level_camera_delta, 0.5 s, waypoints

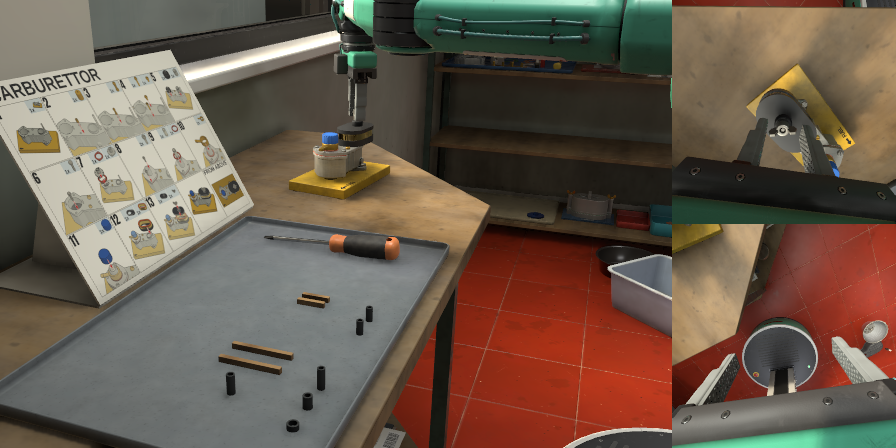R 337 145 1360, 0 100 0, 60 0 80, 110. L 44 274 1394, 0 100 0, 21 0 -98, 39. Base. Camera 404, 0 34 94, 100 -1 0

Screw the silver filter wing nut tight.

R500500500 L500500500500383500500 B500500500
